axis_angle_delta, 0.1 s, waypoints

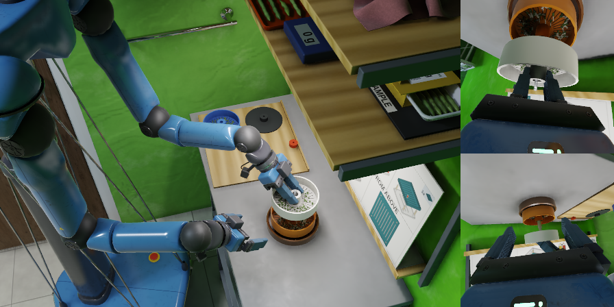R 520 -118 135, 51 55 -66, -73 68 0, 94. L 641 6 149, 63 -23 -74, 35 94 0, 30. Base. Camera 599 -849 1258, -11 67 -74, 99 12 -4

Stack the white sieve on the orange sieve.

right position: 0.0 -0.1 0.0; rotation: -0.36 0.33 -0.88 0.9
left position: -0.1 0.0 -2.2; rotation: 0.03 0.06 1.00 0.7; gripper: 0.0
base: 0.0 0.0 0.0
